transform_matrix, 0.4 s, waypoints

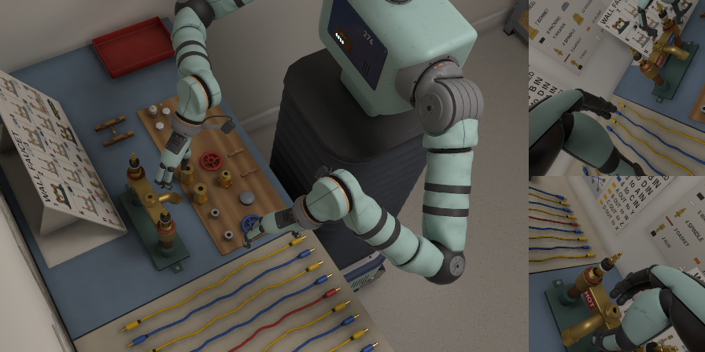R 504 13 193, 1 2 -100, 90 44 2, 43, tips 12 11 105, 20 67 105, 5 68 105. L 410 254 245, 0 0 -100, -94 34 0, 81, tips 13 10 103, 18 -89 104, 3 -90 105. Base. Camera 813 695 1458, -32 -40 -86, -86 50 9
right matrix: -0.438 0.899 0.015 0.504 0.899 0.438 0.022 0.013 0.013 0.023 -1.000 0.193; gripper: 0.043; thumb: 0.012 0.011 0.105; index: 0.020 0.067 0.105; middle: 0.005 0.068 0.105
left matrix: -0.340 -0.940 -0.002 0.410 -0.940 0.340 0.000 0.254 0.000 0.002 -1.000 0.245; gripper: 0.081; thumb: 0.013 0.010 0.103; index: 0.018 -0.089 0.104; middle: 0.003 -0.090 0.105
base: 0.000 0.000 0.000

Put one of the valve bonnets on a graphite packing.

right matrix: -0.349 0.937 -0.004 0.435 0.937 0.349 -0.005 -0.067 -0.003 -0.006 -1.000 0.075; gripper: 0.044; thumb: 0.013 0.011 0.105
left matrix: -0.340 -0.940 -0.002 0.410 -0.940 0.340 0.001 0.254 -0.001 0.002 -1.000 0.245
